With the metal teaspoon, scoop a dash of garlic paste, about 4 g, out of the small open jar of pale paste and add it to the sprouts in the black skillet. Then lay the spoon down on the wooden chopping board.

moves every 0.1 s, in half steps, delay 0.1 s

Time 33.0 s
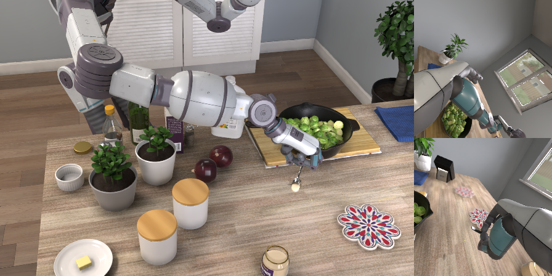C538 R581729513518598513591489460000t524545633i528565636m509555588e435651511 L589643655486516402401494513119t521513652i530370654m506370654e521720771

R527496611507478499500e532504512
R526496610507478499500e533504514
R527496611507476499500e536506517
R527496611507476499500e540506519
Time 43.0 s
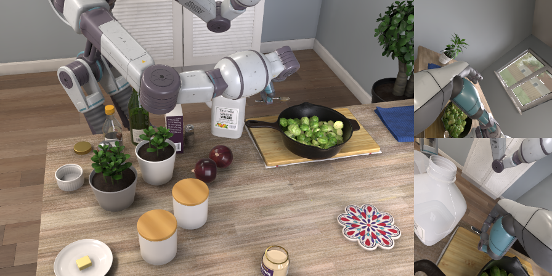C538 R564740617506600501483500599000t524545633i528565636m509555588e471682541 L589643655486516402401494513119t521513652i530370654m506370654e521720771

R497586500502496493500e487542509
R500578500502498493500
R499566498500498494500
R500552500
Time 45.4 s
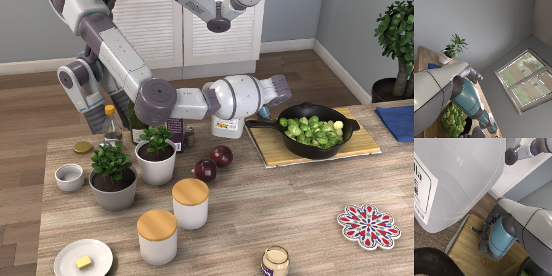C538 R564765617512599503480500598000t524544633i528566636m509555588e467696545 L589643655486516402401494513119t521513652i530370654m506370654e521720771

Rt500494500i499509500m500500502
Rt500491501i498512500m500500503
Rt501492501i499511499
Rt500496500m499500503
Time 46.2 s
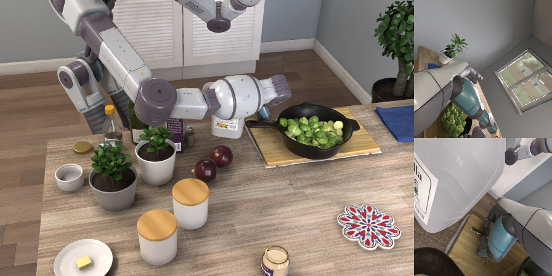C538 R564765617512599503480500598013t524535633i526581635m508554592e467696545 L589643655486516402401494513119t521513652i530370654m506370654e521720771

R500462500e504476489
R500440500
R500416500
R497404497
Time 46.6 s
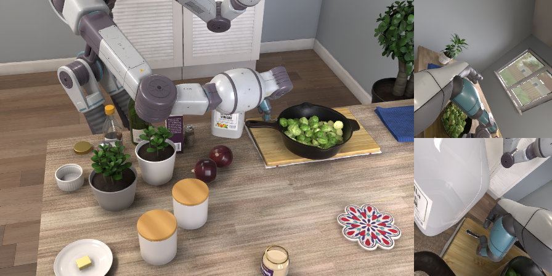C538 R564755617513599503480500598012t524536633i526581635m508554593e468691543 L589643655486516402401494513119t521513652i530370654m506370654e521720771

R498396483500506503500e501450470
R497402466501516507500e494446466
R494412444502524511500
R492424430502528511500
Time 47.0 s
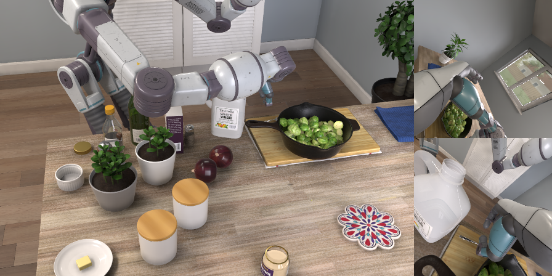C538 R563734613510599502488499599012t524536633i526581635m508554593e467682537 L589643655486516402401494513119t521513652i530370654m506370654e521721771

R492456451501520510500
R497486481
hold
R504502502500500500500
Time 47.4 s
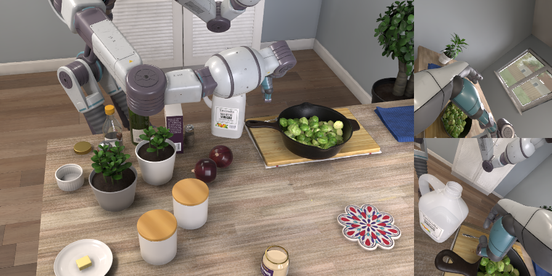C538 R561726605505600502499498600012t524536633i526581635m508554593e463677531 L589643655486516402401494513119t521513652i530370654m506370654e521720771

R500498497500502500500
R497490487500506500500
R495478473500512503500
R495460451501520507500
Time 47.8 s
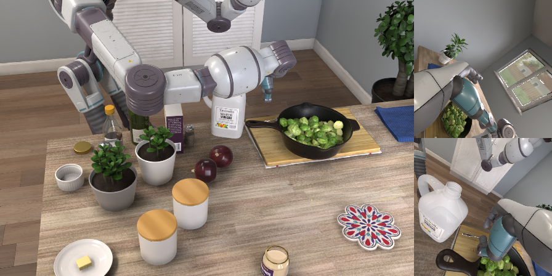C538 R561725603505600502502498600012t524536633i526581635m508554593e462677531 L589643655486516402401494513119t521513652i530370654m506370654e521720771

R494446431502528511500e470464468
R492436417502534514500e463456463
R489432414502536514500e460456463
R486436417503538513500e456462464
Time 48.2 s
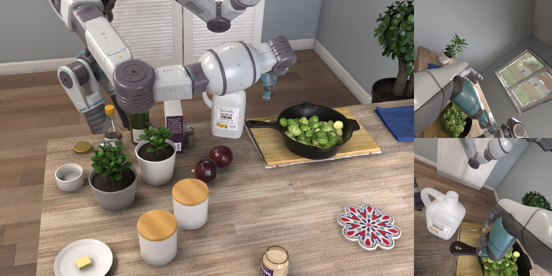C538 R560714589497600502523498597012t524536633i526581635m508554593e456670525 L589643655486516402401494513119t521513652i530370654m506370654e521720771

R483444419503538513500
R474462427505538509500
R465484435507538508500
R456498443508538503500
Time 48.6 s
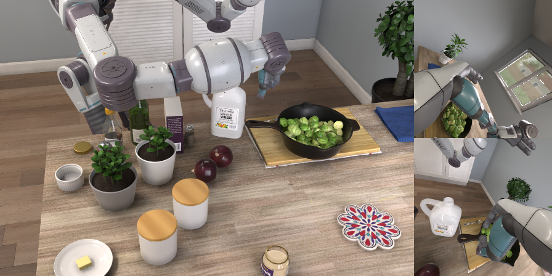C538 R555704573490599508549498587012t524536633i526581635m508554593e446664517 L589643655486516402401494513119t521513652i530370654m506370654e521720771

R453504445510538502500e406500465
R450510448510538502500
R451508447510538502500
R450510448510538502500
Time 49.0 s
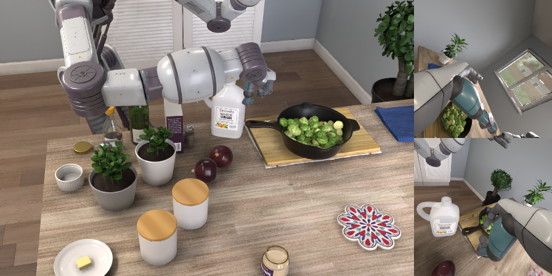C538 R545704562492598517571494570012t524536633i526581635m508554593e427664510 L589643655486516402401494513119t521513652i530370654m506370654e521720771

R450510448510538502500
R450508448510540502500e402490484
R450508448510540502500e403486489
R450508448510538502500e404486493
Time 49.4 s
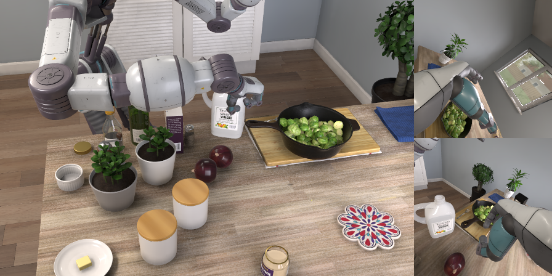C538 R535706551496597525588491546012t524536633i526581635m508554593e407664506 L589643655486516402401494513119t521513652i530370654m506370654e521720771

R448510449510538502500
R448512449510538502500
R450510448508538501500
R450510448508538501500
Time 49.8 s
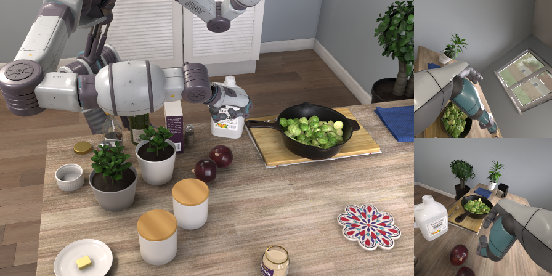C538 R524708541503595532597490520012t524536633i526581635m508554593e387661506 L589643655486516402401494513119t521513652i530370654m506370654e521720771

R448508449510538502500
R450508451510538502500
R450510451510538502500
R448510449510540502500
